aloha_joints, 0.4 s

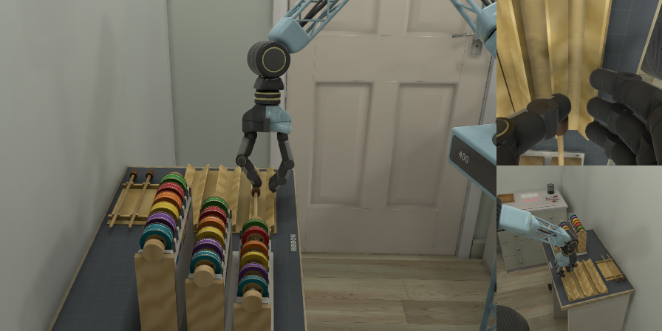R joints 83 54 60 118 -47 44 -162, 531 -286 69, 7 24 -97, -97 26 -1, 15, tips 0 -20 176, 30 18 178, 0 18 178, -30 18 178. Torso joints 556. Base. Camera 854 929 727, -20 -87 -44, -97 22 0
[1.454, 0.945, 1.039, 2.052, -0.817, 0.770, -2.829, 0.10, 0.000, -0.020, 0.176, 0.030, 0.018, 0.178, 0.000, 0.018, 0.178, -0.030, 0.018, 0.178, 0.556, 0.000, 0.000, 0.000]

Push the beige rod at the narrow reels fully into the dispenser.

[1.439, 0.943, 1.034, 2.058, -0.821, 0.759, -2.813, 0.10, 0.000, -0.020, 0.176, 0.030, 0.018, 0.179, 0.000, 0.018, 0.178, -0.030, 0.018, 0.178, 0.556, 0.000, 0.000, 0.000]
